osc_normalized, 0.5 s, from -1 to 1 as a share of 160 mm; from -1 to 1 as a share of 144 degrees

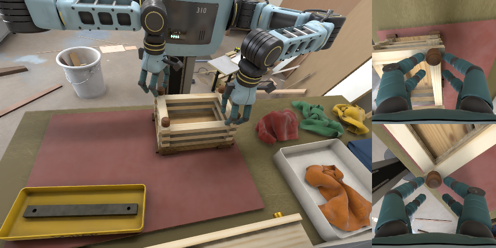R 300 -135 160, 1 0 -100, 82 -58 1, 33, tips 19 -25 131, 19 25 131, -19 24 131, -19 -24 131. L 446 94 160, 0 1 -100, 100 -7 0, 33, tips 19 24 131, 19 -25 131, -19 -24 131, -19 25 131. Base. Camera 790 -162 551, -62 20 -76, 17 98 12

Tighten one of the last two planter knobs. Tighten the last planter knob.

[0.127, 0.015, 0.000, 0.000, 0.002, 0.424, 0.40, 0.000, 0.000, 0.000, 0.000, 0.000, 0.000, 0.000, 0.000, 0.000, 0.000, 0.000, 0.000, 0.100, 0.074, 0.002, -0.001, -0.003, 0.427, 0.41, 0.000, 0.000, 0.000, 0.000, 0.000, 0.000, 0.000, 0.000, 0.000, 0.000, 0.000, 0.000, 0.000, 0.000, 0.000]
